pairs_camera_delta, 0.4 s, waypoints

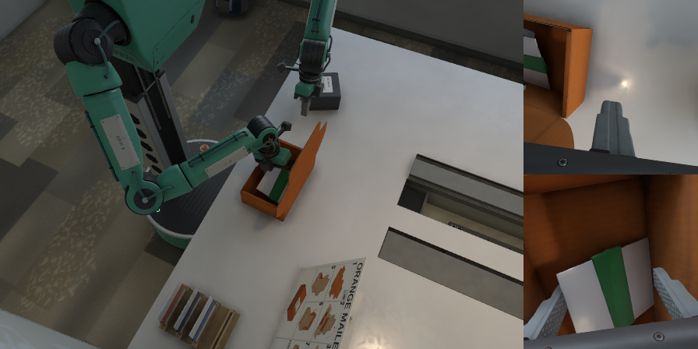R 59 1 1348, 27 60 75, 84 24 -49, 90. L 140 -205 1357, -5 72 69, 47 -60 65, 0. Base. Camera 1218, -3 -51 -86

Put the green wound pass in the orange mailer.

R: position x=-8 y=+1 z=+13 rotation rx=+6.8 ry=-10.7 rz=+6.0 | L: position x=+0 y=+0 z=+0 grip=+1 | base forward=+0 left=+0 turn_left=+0.0
